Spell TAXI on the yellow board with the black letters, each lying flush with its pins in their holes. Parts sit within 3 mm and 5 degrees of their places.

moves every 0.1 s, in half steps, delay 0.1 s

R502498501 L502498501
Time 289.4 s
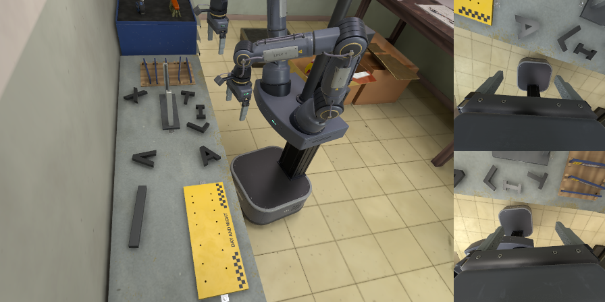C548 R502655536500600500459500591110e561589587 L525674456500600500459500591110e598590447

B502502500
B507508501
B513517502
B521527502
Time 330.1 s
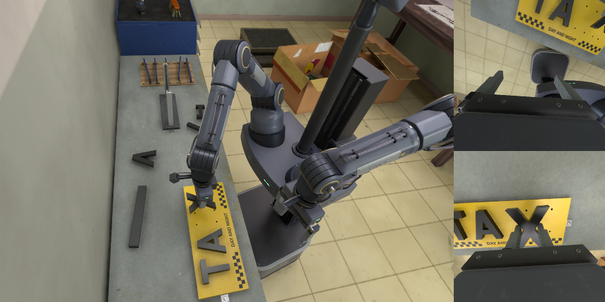C548 R499713374500600501476499597034e514608435 L560674340500600500455500589110e630591365

R511544485498504499500
R503530497
R501514503
R501504503
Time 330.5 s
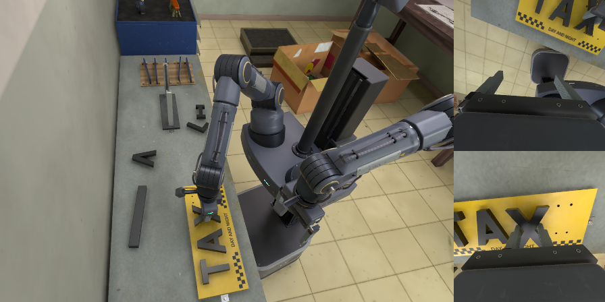C548 R502723369500600500480500598034e514614428 L560674340500600500455500589110e630591365

hold
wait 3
R500500504
R499500506
hold
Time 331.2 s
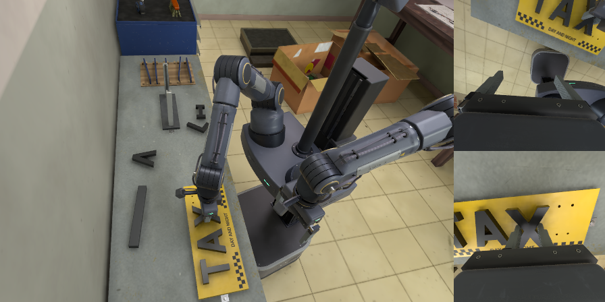C548 R502723369500600500480500598034e514614427 L560674340500600500455500589110e630591365

hold
hold
R501500503
R501504503500498500500
R501510503
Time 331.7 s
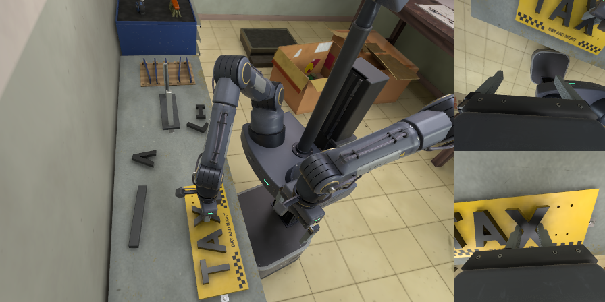C548 R502724369500600500480500598034e514614427 L560674340500600500455500589110e630591365

R502512501
R501514503
R501516503
R501520503
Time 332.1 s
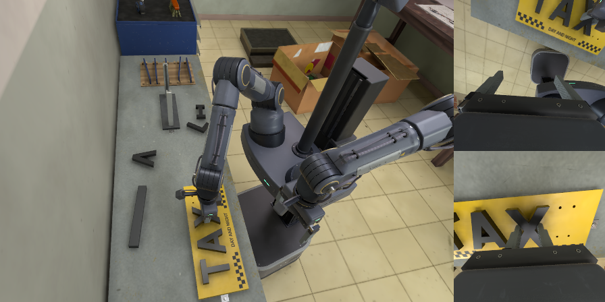C548 R502726369500600500479500598034e514615426 L560674340500600500455500589110e630591365

R501522503
hold
hold
R501508503500500500516
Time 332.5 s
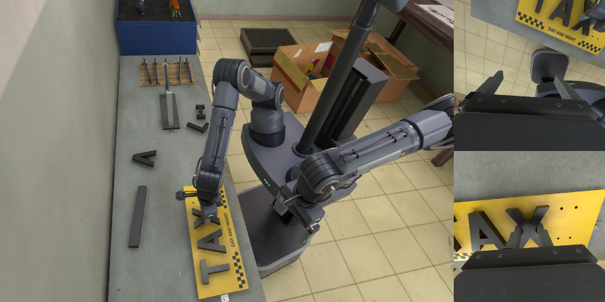C548 R502727369500600500479500598034e514616426 L560674340500600500455500589110e630591365

R501502503
R501500503
hold
hold
